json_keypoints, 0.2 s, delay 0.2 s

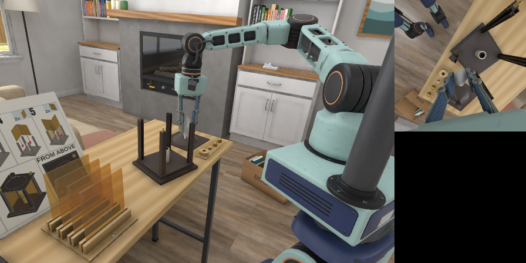R 477 150 944, 1 0 -100, 19 98 0, 33. Base. Camera -228 571 1277, 77 -51 -39, -52 -85 8
{"arm": {"points": [476.4, 149.9, 1063.9, 472.3, 124.1, 943.8, 482.5, 175.7, 943.9]}, "base": [0.0, 0.0, 0.000]}

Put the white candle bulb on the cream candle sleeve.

{"arm": {"points": [472.6, 202.1, 1084.2, 483.0, 180.4, 964.2, 463.8, 224.7, 964.2]}, "base": [-0.1, 0.1, 0.000]}
